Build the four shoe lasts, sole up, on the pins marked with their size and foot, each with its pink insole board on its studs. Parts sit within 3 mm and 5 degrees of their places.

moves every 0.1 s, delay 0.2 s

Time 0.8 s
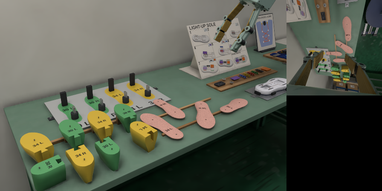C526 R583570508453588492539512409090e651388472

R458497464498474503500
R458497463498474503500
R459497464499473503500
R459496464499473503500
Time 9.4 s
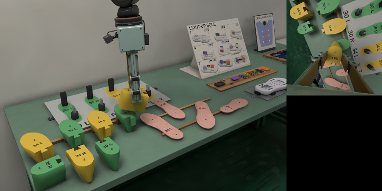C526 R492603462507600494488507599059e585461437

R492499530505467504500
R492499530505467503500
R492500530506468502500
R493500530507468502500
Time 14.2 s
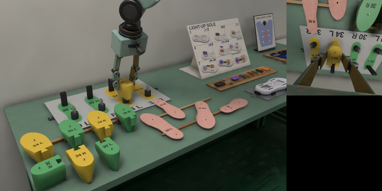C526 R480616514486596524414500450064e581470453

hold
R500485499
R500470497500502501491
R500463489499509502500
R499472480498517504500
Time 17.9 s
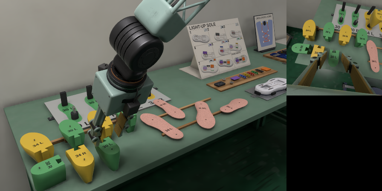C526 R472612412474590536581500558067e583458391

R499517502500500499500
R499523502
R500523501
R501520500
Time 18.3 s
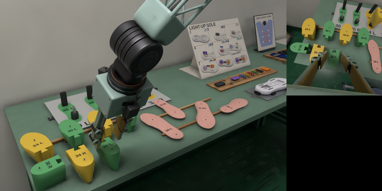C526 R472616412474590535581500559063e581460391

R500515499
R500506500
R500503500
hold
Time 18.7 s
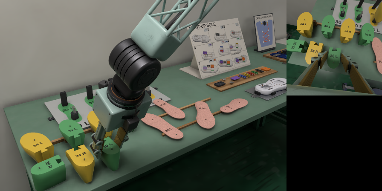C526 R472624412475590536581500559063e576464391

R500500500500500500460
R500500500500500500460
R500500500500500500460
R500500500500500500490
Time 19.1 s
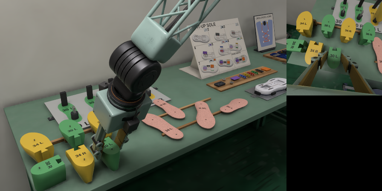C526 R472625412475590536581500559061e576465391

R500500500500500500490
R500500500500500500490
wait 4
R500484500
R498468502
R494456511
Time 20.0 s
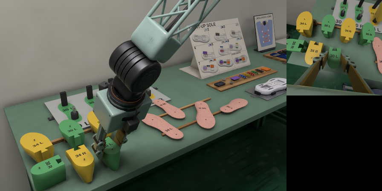C526 R472624412475590536581499559053e576465391

R486458522500502499500
R479469534500503499500
R473480541500503499500
R469492547501503500500
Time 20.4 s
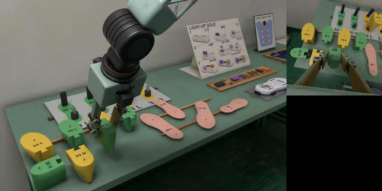C526 R469609417475590536581499558053e582459394

R469496547502502501500
R470498547502502502500
R470499548502502502500
R469500549501502502500
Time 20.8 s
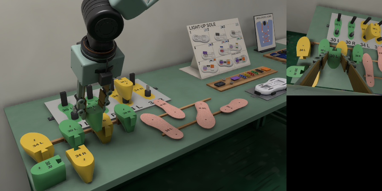C526 R456604438480591536584497554053e575465404

R469500548501502502500
R470500547
R470500546502501503500
R471502544
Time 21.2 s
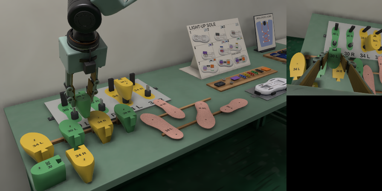C526 R445604456481591536586497552053e567475415

R474504540501500503500
R479509532501500503500
R485511524
R492508512
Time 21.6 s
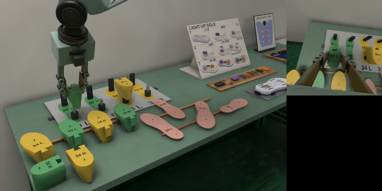C526 R434604474481591536586498550053e559487425

R497502504
hold
hold
hold
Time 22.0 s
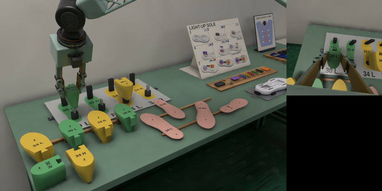C526 R430608481479591537586499550053e557492429

R501502500500501501500
R501504500
R501505500
R500504499
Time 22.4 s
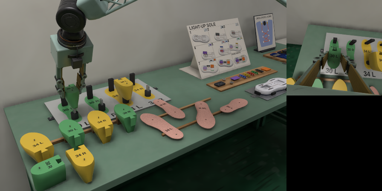C526 R430608481478590537587500550053e557492429

R500504500
R500505500
R500506500
R500505500
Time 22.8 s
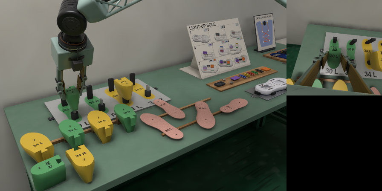C526 R430610481478590538587500550053e557492429

R500504500
R500504500
R500505500
R500505500
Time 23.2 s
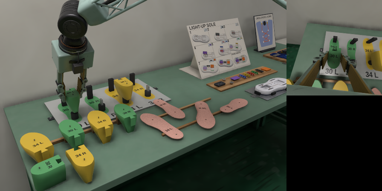C526 R430613481478590538587500550053e556493429

R500505500
R500505500
R500504499
R500504499
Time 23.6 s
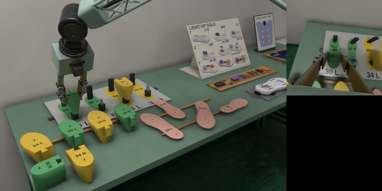C526 R430615481478590538587500550053e556494429

hold
R500502500
hold
hold
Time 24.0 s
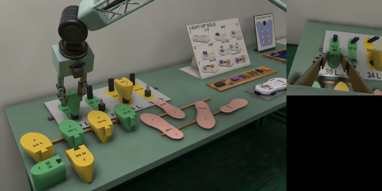C526 R430616481478590538587500550053e555495429

R500500500500500500500
hold
hold
hold
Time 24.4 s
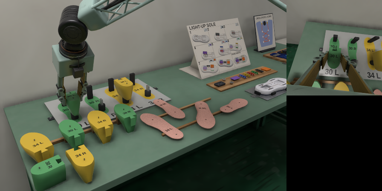C526 R430616481479590538587500550053e555495429

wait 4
R500500500500500500516
hold
hold
hold
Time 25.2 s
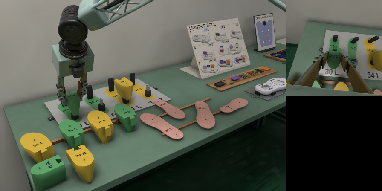C526 R430616481479590538587500550053e555495429

hold
hold
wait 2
R500486500
R500473497500501501500
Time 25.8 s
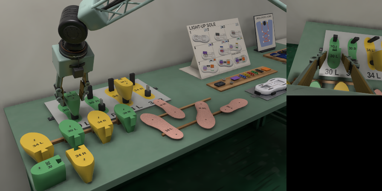C526 R430616481479590538587500550069e555495429

R501463488497505502500
R501466477493510503500
R502475464490515505500
R503486452487519506500
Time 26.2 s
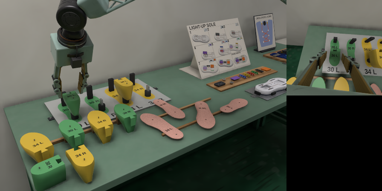C526 R430607479478590537588502547069e558490428

R502498447485522505500
R502504446485523505500
R502508446485523504500
R503508445484523503500
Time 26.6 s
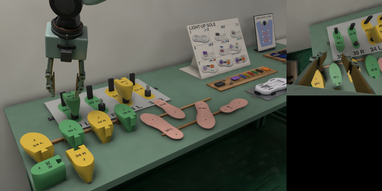C526 R430599458479594526597518516069e560485422

R503508447484523503500
R503508447484523502500
R503507446485523501500
R503508447485523500500
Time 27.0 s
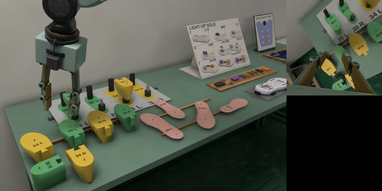C526 R431603435479597514595523479069e560484415

R503508446484523499500
R502508448484523498500
R502510450485522498500
R502511453487520497500
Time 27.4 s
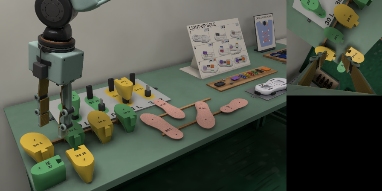C526 R432605415481598502583517447069e560484409

R502513463489516497500
R501514474492511498500
R501510487495506499500
hold
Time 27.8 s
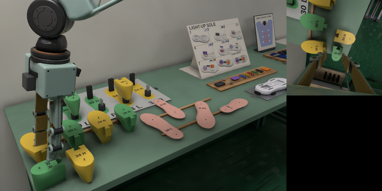C526 R433610395483598490562503422069e558486404

R500500501
R500500500
R500502500499499500506
R500509500
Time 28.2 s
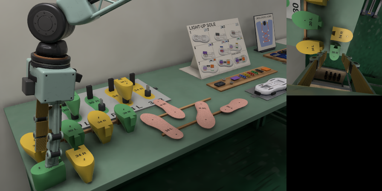C526 R433612393483598488560500420069e557487403

R500518500
R501523499
R501523499
R500519499
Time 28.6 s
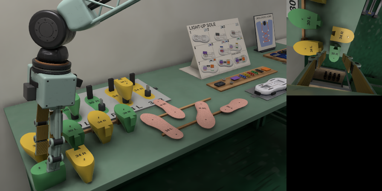C526 R433617393484598487560499420075e556489404

R500515500
R500508500
hold
hold
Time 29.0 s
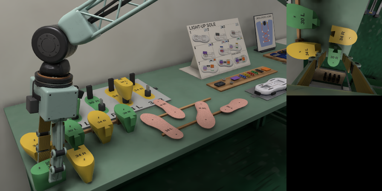C526 R433624393484598487560499420075e554492403

R500500500500500500460
R500500500500500500460
R500500501500500500460
R500499501500500500460
R500500500500500500460
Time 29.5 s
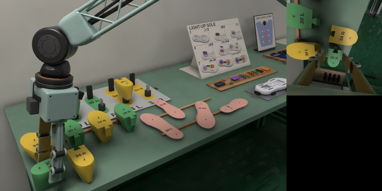C526 R433625392484598487560499420069e554493403

R500500499500500500490
R500500500500500500490
R500500500500500500490
hold
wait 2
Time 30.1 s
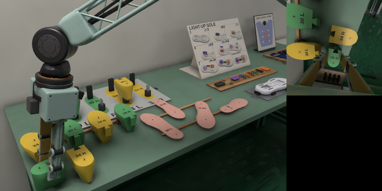C526 R433625393484598487560499420053e554493403

hold
R500485500
R500469501500499500500
R502454508501497500500
R503453517501493498500
R506460530501488497500
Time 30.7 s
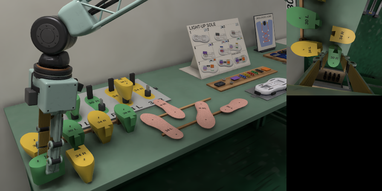C526 R433619393483598487561500421053e556490403

R507470541502483496500
R509482550502480495500
R509489553501479495500
R509493554501478495500
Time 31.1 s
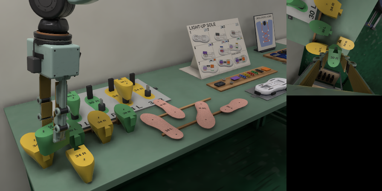C526 R436601407489599487576500435053e559486409

R510494554500478496500
R510496554500478496500
R510495554499478497500
R509495554499478497500
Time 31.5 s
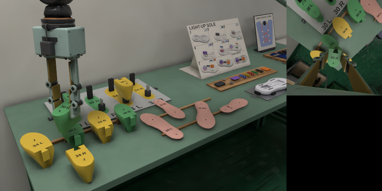C526 R440598429500599485592495462053e556492422

R510496554498478497500
R510496554498479498500
R510496554497479499500
R510495554497478500500
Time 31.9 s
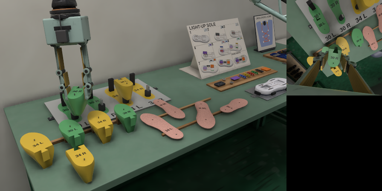C526 R444595449507598484599492490053e553501436

R510496553497478500500
R509497552497479501500
R509499551497480501500
R509505548497481502500
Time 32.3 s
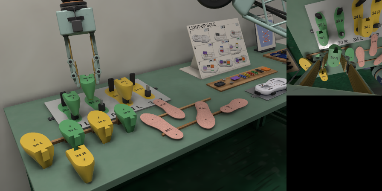C526 R449593474512598482596493526053e551512450

R508514542498483502500
R506522532499486502500
R504529522499490502500
R502529512501495502500
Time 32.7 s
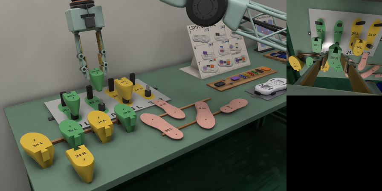C526 R453595492513597481587498548053e550528462

R500526505
R499514500
R498503500
R499497500
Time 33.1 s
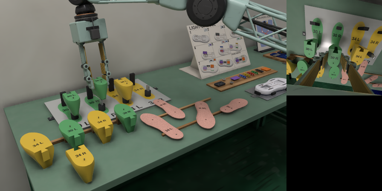C526 R454608498513597482582500557053e551528466

hold
hold
R501502500
R501504500500499501500
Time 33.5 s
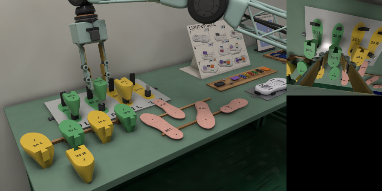C526 R454608498512598483583500556053e551526465

R501505500
R500504500
R500504500
R500504500
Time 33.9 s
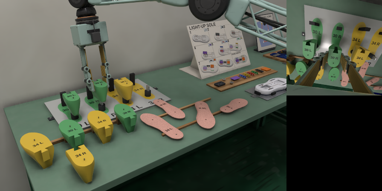C526 R454610498512598483582500557053e552524465

R500504500
R500504500
R500504500
R500504500
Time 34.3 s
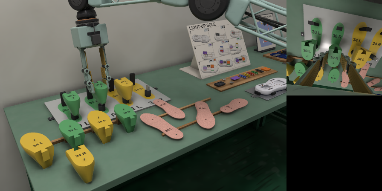C526 R454612498512598483582500557053e552524465

R500505500
R500505500
R500504500
R500504500
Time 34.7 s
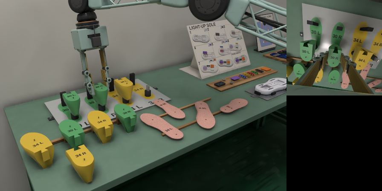C526 R454614498512598483582500557053e552524465

R500505500
R500505500
hold
hold
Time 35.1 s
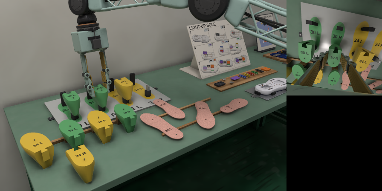C526 R454616498512598483582500557053e552524465

R500500500
hold
hold
hold
R500500500500500500517
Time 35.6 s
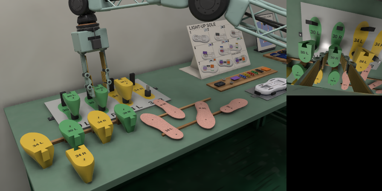C526 R454616498512598483582500557053e552524465

hold
hold
hold
hold
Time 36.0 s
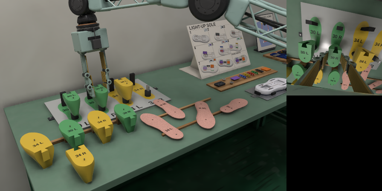C526 R454616498512598483582500557056e552524465

hold
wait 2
R500486499500500499500
R500471496501501499512
R500464484504502498500
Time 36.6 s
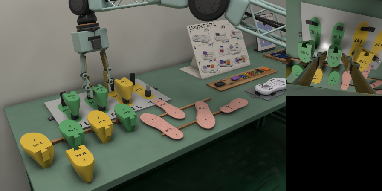C526 R454616498512598483582500557070e552524465

R501469470507503497500
R501483455511504496500
R501493447514504497500
R500501442515503499500
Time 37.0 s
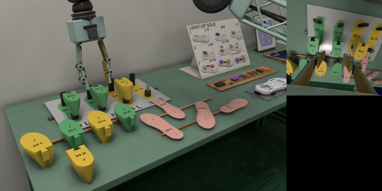C526 R454604492513598487584496555082e552517459

R501503443515502501500
R501503443515501503500
R500503442514500505500
R500504442512498507500
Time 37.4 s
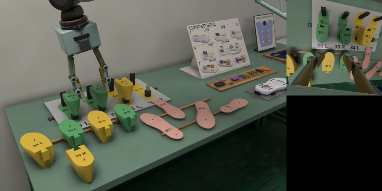C526 R454603466515598509586483547082e554499436

R501504443511497508500
R501503443510497509500
R500503443508496510500
R500504444506495511500
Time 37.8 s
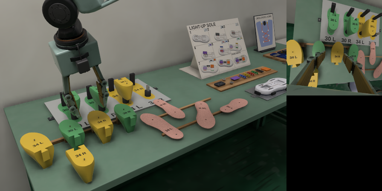C526 R454605442505596527587482546082e559485414

R501504444505495511500
R500505445503495511500
R500508449501494511500
R500510460500495509500
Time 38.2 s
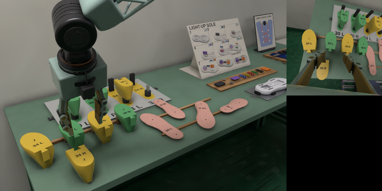C526 R454607418488592537586491550082e567475396

R501512471499496506500
R499509485
hold
hold
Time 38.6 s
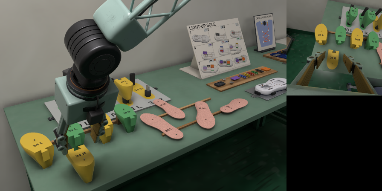C526 R453612402475589538583500556082e571471385

hold
R500500500499500500500
hold
R500504500
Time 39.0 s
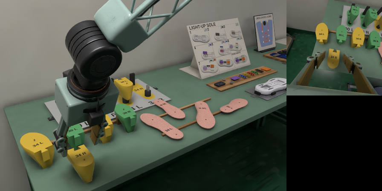C526 R453612402475590537583500556082e571471385

R500513500500501500500
R499521500
R499524500
R500522500
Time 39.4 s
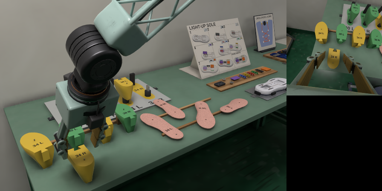C526 R453614402476590536583500555082e570472385

R500518500
R500511500
R500505500
hold
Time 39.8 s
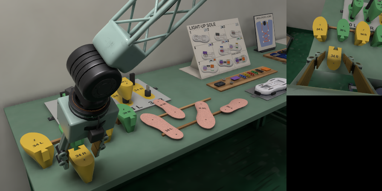C526 R453623401476590537584500555082e567476384

hold
R501500500500500500460
R500500500500500500460
R500500500500500500460
R500500500500500500460
